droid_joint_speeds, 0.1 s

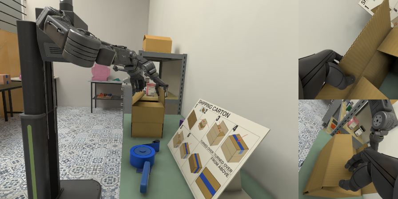R joints 55 52 -74 123 59 -50 1, 438 -80 1032, 12 2 -99, 40 91 7, 30, tips 12 18 105, 18 61 106, 3 61 105, -11 62 103, -23 62 92. L joints 78 30 -101 85 50 -46 53, 608 75 991, 0 0 -100, -94 35 0, 4, tips 14 -29 103, 17 -54 104, 2 -38 105, -11 -45 102, -23 -46 92. Torso joints 862. Base. Camera 401 -973 1165, 12 97 -20, 99 -11 6

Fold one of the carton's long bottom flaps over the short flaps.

[0.00, 0.00, 0.00, 0.00, 0.00, 0.00, 0.00, 0.62, 0.000, 0.000, 0.000, 0.000, 0.000, 0.000, 0.000, 0.000, 0.000, 0.000, 0.000, 0.000, 0.000, 0.000, 0.000, 0.00, 0.00, 0.00, 0.00, 0.00, 0.00, 0.00, 1.00, -0.001, -0.010, 0.001, 0.000, 0.000, 0.000, 0.000, 0.000, 0.000, 0.000, 0.013, 0.000, -0.002, 0.010, 0.000, 0.000, 0.000, 0.000, 0.00]
